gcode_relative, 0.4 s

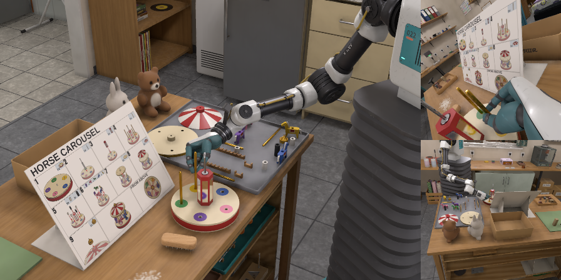R 543 -309 900, 51 75 -42, 82 -57 -2, 0, tips 15 39 125, 16 56 126, 7 45 63, -10 43 56, -22 42 51. Base. Camera 1153 892 1860, -41 -74 -54, -88 48 0

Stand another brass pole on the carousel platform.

G91 G1 X0.0 Y-0.3 Z-1.4 A0.0 B0.0 C0.0 S0.4
